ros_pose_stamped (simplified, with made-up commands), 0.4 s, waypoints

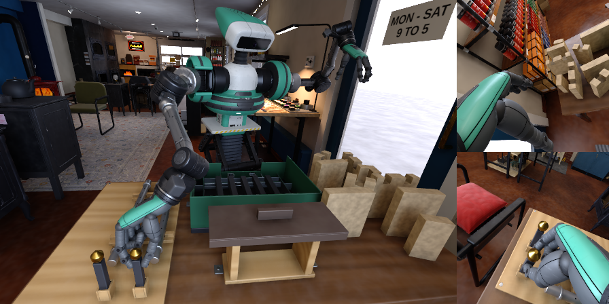R 652 -513 84, 33 -11 -94, -31 -95 1, 3, tips 15 34 123, 16 60 124, 6 43 69, -10 40 62, -21 40 56. L 352 362 426, 0 1 -100, -100 0 0, 96, tips 15 12 123, 21 -106 124, 4 -106 125, -13 -107 122, -28 -104 102. Base. Camera 996 -485 455, -84 39 -38, 41 91 4
right_pose: {position: {x: 0.6522, y: -0.5126, z: 0.0842}, orientation: {x: 0.972, y: -0.153, z: 0.173, w: 0.030}}
right_gripper: {position: 0.0030}
right_thumb: {thumb_x: 0.0151, thumb_y: 0.0337, thumb_z: 0.1229}
right_index: {index_x: 0.0158, index_y: 0.0599, index_z: 0.1241}
right_middle: {middle_x: 0.0064, middle_y: 0.0434, middle_z: 0.0693}
right_ring: {ring_x: -0.0098, ring_y: 0.0403, ring_z: 0.0620}
right_little: {little_x: -0.0213, little_y: 0.0395, little_z: 0.0563}
left_pose: {position: {x: 0.3525, y: 0.3623, z: 0.4257}, orientation: {x: -0.709, y: 0.705, z: 0.000, w: 0.004}}
left_gripper: {position: 0.0960}
left_thumb: {thumb_x: 0.0150, thumb_y: 0.0120, thumb_z: 0.1231}
left_index: {index_x: 0.0211, index_y: -0.1057, index_z: 0.1242}
left_middle: {middle_x: 0.0040, middle_y: -0.1062, middle_z: 0.1253}
left_ring: {ring_x: -0.0126, ring_y: -0.1069, ring_z: 0.1215}
left_little: {little_x: -0.0282, little_y: -0.1044, little_z: 0.1022}
base: {forward: 0.0000, left: 0.0000, turn_left: 0.000}

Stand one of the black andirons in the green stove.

right_pose: {position: {x: 0.6505, y: -0.5108, z: 0.1419}, orientation: {x: 0.972, y: -0.153, z: 0.174, w: 0.030}}
right_gripper: {position: 0.0000}
right_thumb: {thumb_x: 0.0163, thumb_y: 0.0465, thumb_z: 0.1190}
right_index: {index_x: 0.0178, index_y: 0.0470, index_z: 0.1201}
right_middle: {middle_x: 0.0064, middle_y: 0.0435, middle_z: 0.0645}
right_ring: {ring_x: -0.0098, ring_y: 0.0408, ring_z: 0.0584}
right_little: {little_x: -0.0209, little_y: 0.0403, little_z: 0.0529}
left_pose: {position: {x: 0.3522, y: 0.3626, z: 0.4258}, orientation: {x: -0.709, y: 0.705, z: 0.000, w: 0.004}}
base: {forward: -0.0001, left: 0.0000, turn_left: 0.000}
